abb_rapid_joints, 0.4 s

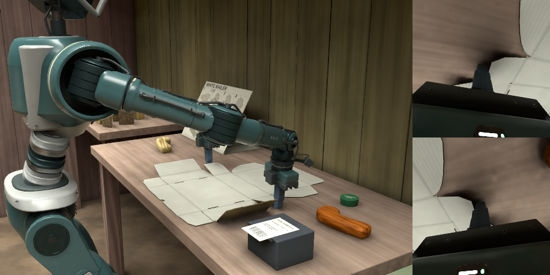R joints 68 27 -87 51 84 -70 25, 583 -233 15, 1 10 -100, -3 -99 -10, 0. L joints 69 24 -88 47 85 -70 21, 591 215 15, 1 -10 -100, -3 -99 10, 0. Torso joints 428. Base. Camera -193 -1217 543, 46 85 -25, 88 -48 -1
T_ROB_R: MoveAbsJ [67.9,27.4,-86.5,50.8,83.9,-69.7,24.8], vmax, fine, tool0;
T_ROB_R: g_MoveTo 0.0;
T_ROB_L: MoveAbsJ [68.8,23.6,-87.8,46.8,85.1,-69.7,20.9], vmax, fine, tool0;
T_ROB_L: g_MoveTo 0.0;
Set_torso [427.6];
Set_base [0.0,0.0,0.0];

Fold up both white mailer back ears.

T_ROB_R: MoveAbsJ [63.5,39.3,-81.3,70.4,83.0,-54.1,27.2], vmax, fine, tool0;
T_ROB_R: g_MoveTo 0.2;
T_ROB_L: MoveAbsJ [66.0,35.7,-84.6,66.3,85.9,-53.9,23.1], vmax, fine, tool0;
Set_base [-0.1,-0.1,0.0];
